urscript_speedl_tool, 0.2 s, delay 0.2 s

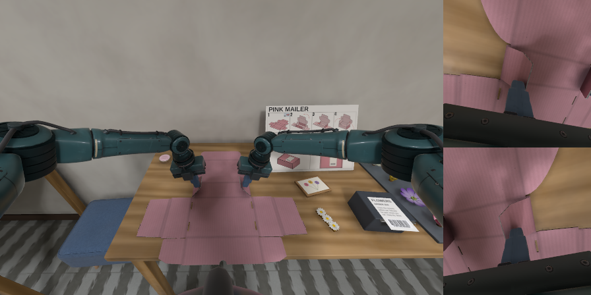R 94 499 435, -22 97 7, 98 22 2, 0. L -95 490 426, 19 98 7, 98 -19 2, 0. Base. Camera 558, 0 60 80, 100 0 0

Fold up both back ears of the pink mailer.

speedl(in_tool([-0.115, -0.100, 0.012, 0.49, -0.36, -0.02]), a=5) # right
rq_move(254) # right
speedl(in_tool([-0.251, 0.042, -0.020, 0.19, 0.41, 0.05]), a=5) # left
rq_move(254) # left
set_base([0.000, 0.000, 0.00])
